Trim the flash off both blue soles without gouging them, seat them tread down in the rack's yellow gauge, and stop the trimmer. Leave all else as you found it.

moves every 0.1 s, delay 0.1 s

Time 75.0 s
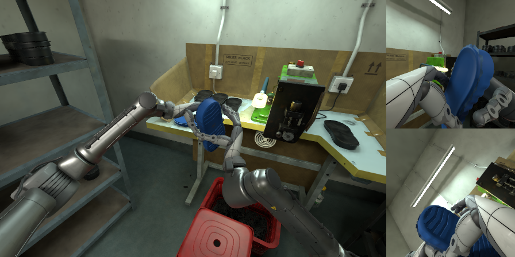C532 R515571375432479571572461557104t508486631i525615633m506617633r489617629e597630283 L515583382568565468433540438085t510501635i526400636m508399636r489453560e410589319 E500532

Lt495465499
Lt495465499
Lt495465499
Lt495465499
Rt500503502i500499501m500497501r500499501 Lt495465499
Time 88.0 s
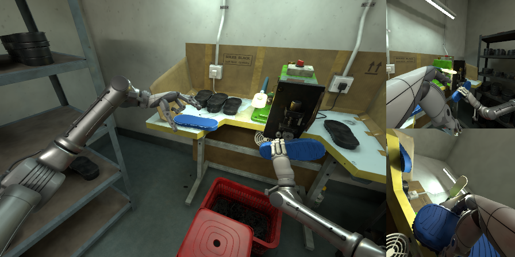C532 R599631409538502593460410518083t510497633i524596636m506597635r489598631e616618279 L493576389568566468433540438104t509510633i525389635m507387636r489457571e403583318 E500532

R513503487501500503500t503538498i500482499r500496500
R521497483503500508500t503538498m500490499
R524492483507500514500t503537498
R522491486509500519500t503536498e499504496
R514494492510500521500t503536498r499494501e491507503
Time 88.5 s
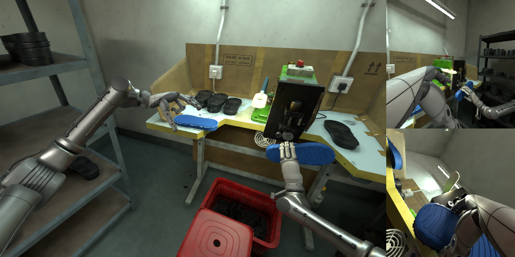C532 R607631403538501593470406514084t510498633i525599635m507599635r489601631e619618275 L493576390568565468433540438104t509510633i525389635m507387636r489457571e403583318 E500532

R509495497510501520500t503536499i499479500m499488499e486509507
R504495500508501515500t503536499e486507508
R501492502505500509500t504536498r499495500
R500492502502500504500t504536498
Rt504536498
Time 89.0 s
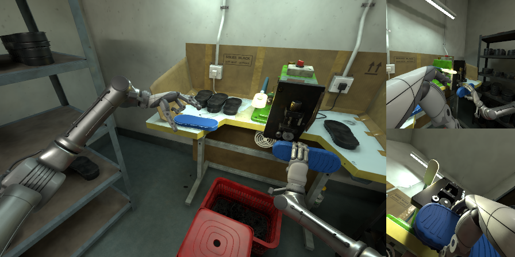C532 R612628402537499593499400499084t510498633i524599635m506599635r489601631e616621276 L493576390568565468433540438104t509510633i525389635m507387636r489457571e403583318 E500532

Rt504536498
Rt504536498
Rt504536498
Rt504536498
Rt504536498
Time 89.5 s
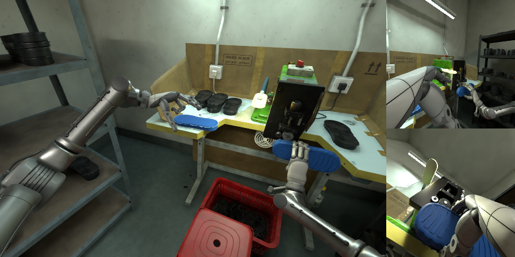C532 R612628402537500593501400499084t510499633i524599635m506599635r489601631e616621276 L493576390568565468433540438104t509510633i525389635m507387636r489457571e403583318 E500532

Rt504536498
Rt504536498
Rt504536498
Rt504536498
Rt504536498
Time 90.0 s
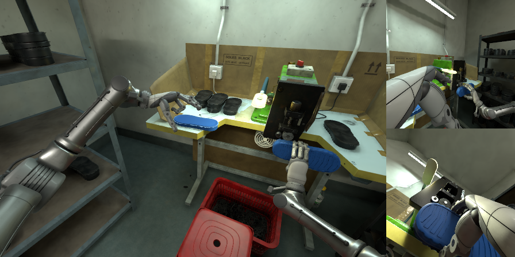C532 R612628402537500593500400499084t510499633i524599635m506599635r489601631e616621276 L493576390568565468433540438104t509510633i525389635m507387636r489457571e403583318 E500532

Rt504536498
Rt504536498
Rt504536498
Rt504536499
Rt504536499
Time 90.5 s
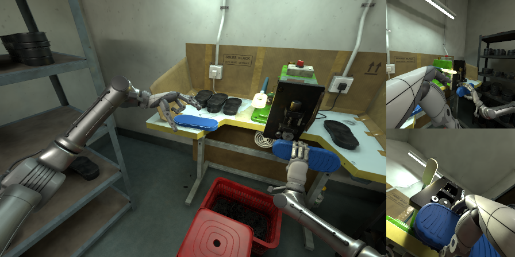C532 R612628402537500593500400499084t510499633i524599635m506599635r489601631e616621276 L493576390568566468433540438104t509510633i525389635m507387636r489457571e403583318 E500532

Rt504536498
Rt505536498r500494501
Rt505536498
R500497499t505536499
R501494498498498497500t505536499r499495500
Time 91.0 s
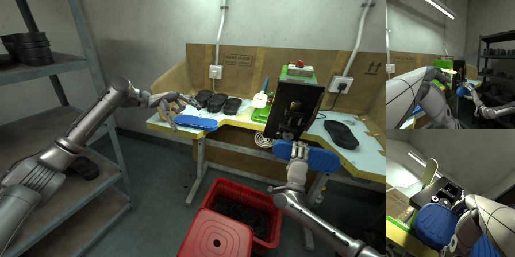C532 R612628402537500593500400499084t510499633i524599635m506599635r489601632e616621276 L493576390568565468433540438104t509510633i525389635m507387636r489457571e403583318 E500532

R501491498497497495500t505536499
R501490498498497495500t505536499
R501493498499497499500
R502497498503498507500t505537498i500480499
R503500497507499514500
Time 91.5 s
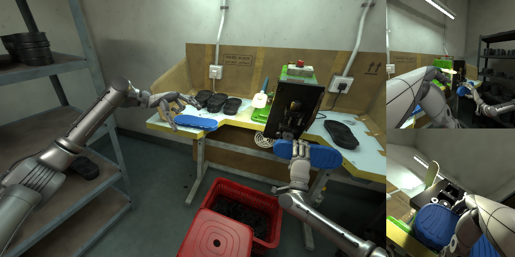C532 R612626402533501594496400503085t510497633i524598636m506598635r489600631e620618274 L493576390568565468433540438104t509510633i525389635m507387636r489457571e403583318 E500532

R503502496510500518500
R504503496511501521500
R502504497512501524500
R498506498513500526500e473512514
R495507500514500529500e469511517
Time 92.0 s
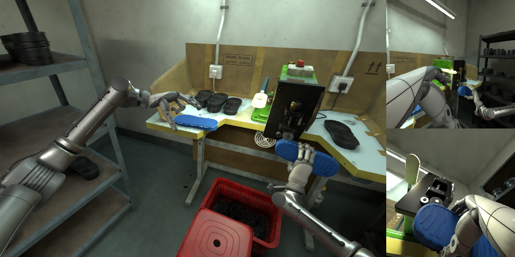C532 R614629401533497594528405487084t510497633i526598635m507598635r489601631e611624276 L493576390568566468433540438104t509510633i525389635m507387636r489457571e403583318 E500532

R494507502514501530500e467510517
R493506502514501530500e467509516
R492504501514501529500t502538498m500490499r500495500e470506515
R495502500512501526500t502538498
R498500499511501523500t502538498
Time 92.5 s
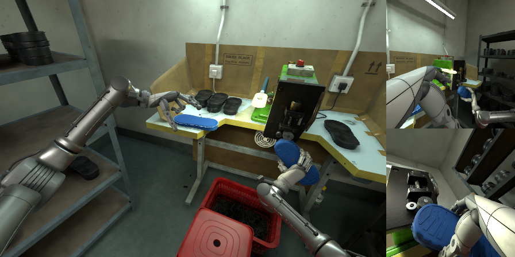C533 R611634402536492593569435468084t510497633i526597635m506598635r488601631e597629282 L493576389568566468433540438104t509510633i525389635m507387636r489457571e403583318 E500532

R500498499510500522500t502538498
R500498499509500519500t502538498
R500501499506500512500t502538498
R501504499503500506500t502538498
R502505498501500503500t502537499
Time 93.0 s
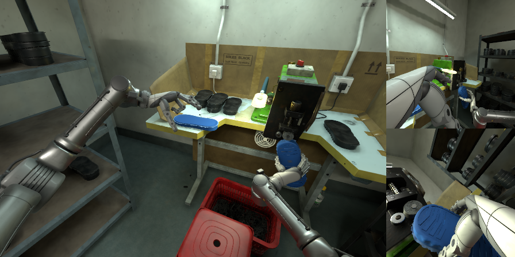C532 R611636402539490592585466460084t510497633i526597635m507599635r489601631e590631284 L493576389568566468433540438104t509510633i525389635m507387636r489457571e403583318 E500532

R501505498501500502500t502536498m500488499
R500503499t502536498
Rt502536498
Rt502536498
Rt502536498
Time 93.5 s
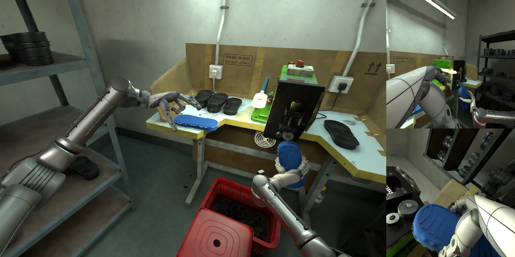C532 R612638402539490591586469460084t510498633i525598635m507599635r489602631e589631285 L493576390568565468433540438104t509510633i525389635m507387636r489457571e403583318 E500532

Rt501536498
Rt501536498
Rt501536498
Rt501536498
Rt501536498
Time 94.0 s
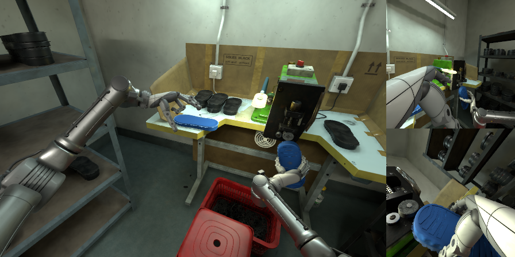C532 R612638402539490591586469460084t510498633i525598635m507599635r489602631e589631285 L493576390568565468433540438104t509510633i525389635m507387636r489457571e403583318 E500532

Rt501536498
Rt501536498
Rt501536498
Rt501536498
Rt501536498
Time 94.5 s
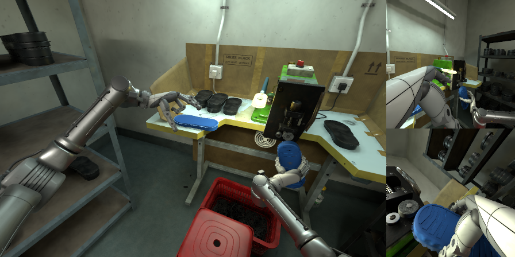C532 R612638402539490591586469460084t510498633i525598635m507599635r489602631e589631285 L493576390568565468433540438104t509510633i525389635m507387636r489457571e403583318 E500532

Rt501536498
Rt500536498
R499497499t500536498
R498494500502501501500t500536498
R498492500504501502500t500536498
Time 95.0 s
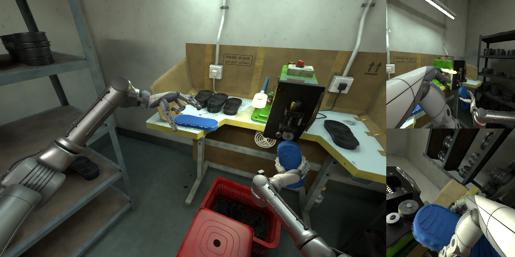C532 R612638402539490592586469460084t510498633i525598635m507599635r489602631e589631285 L493576390568565468433540438104t509510633i525389635m507387636r489457571e403583318 E500532

R498492500504501502500t500536498
R498495500504501504500t500536498
R497496501507500511500t500536498i499480500
R495497501510500519500t500536498e490498508
R494496501512500523500t500536498
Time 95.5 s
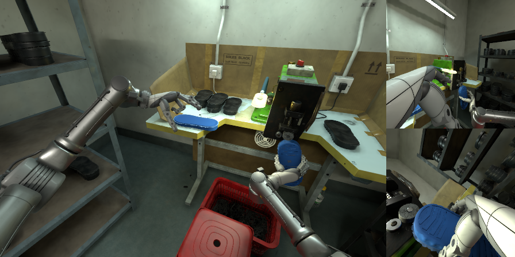C533 R610636402541487590588480457084t510498633i525598635m506599635r488602631e587631286 L493576390568565468433540438104t509510633i525389635m507387636r489457571e403583318 E500532

R495495502512500524500t500536498r501494501
R495493502511500524500t500536498
R495492501511500524500t499536498
R494492502512500524500t499535498r500495500
R494490503513500525500t499535498e491498506
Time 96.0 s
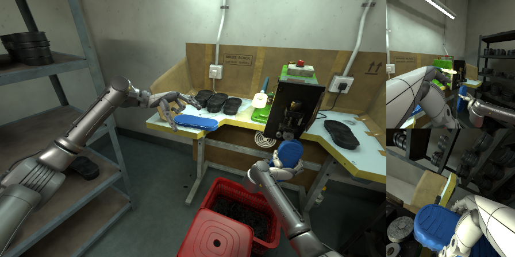C533 R608636403547488587587525457084t510498633i525598635m506600635r489602631e581632287 L493576389568565468433540438104t509510633i525389635m507387636r489457571e403583318 E500532

R492490503513500526500t502536498m500488499r500495500e492498506
R493490503512500525500t502535498
R497489502510500522500t502535498
R501487500509500517500t502535498
R503489497506500512500t502534498
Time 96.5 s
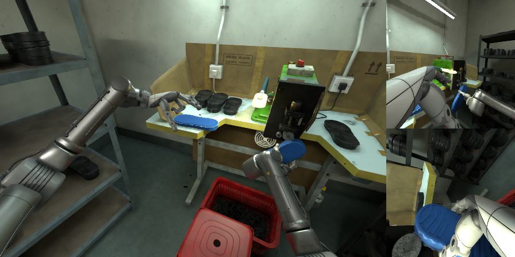C533 R606632405552492585565568467084t510500634i525600635m506601635r489603631e577632288 L493576389568565468433540438104t509510633i525389635m507387636r489457571e403583318 E500532

R504492497503500507500t502534498
R505497497t502534498m500486499
R505503496501500501500t502534498
R508506492501500501500t502534498
R513502488503502500500t502534498
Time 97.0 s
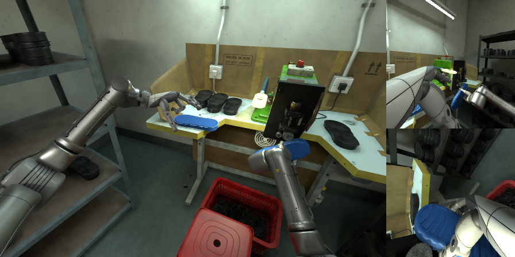C532 R608630404553493584556578471084t510500634i526600635m507601635r489603631e578633288 L493576390568565468433540438104t509510633i525389635m507387636r489457571e403583318 E500532

R522492484506507497500t502534498
R527480482507511493500t502534498e509499498
R526472483503510489500t502534498
R520470486499507488500t501534498
R510475494498504492500t501534498r500493501
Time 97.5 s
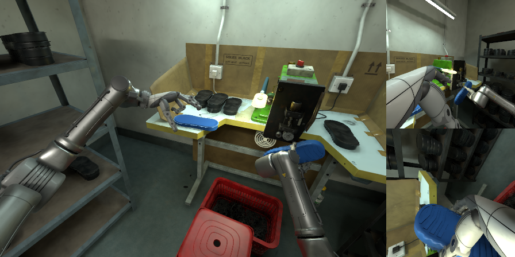C532 R619624397561483577559575470084t510500634i526600635m507601635r489603631e582634284 L493576390568565468433540438104t509510633i525389635m507387636r489457571e403583318 E500532

R502483501499502496500t501534498
R499491502t501534498
Rt501534498r500494501
Rt501534498
Rt501534498
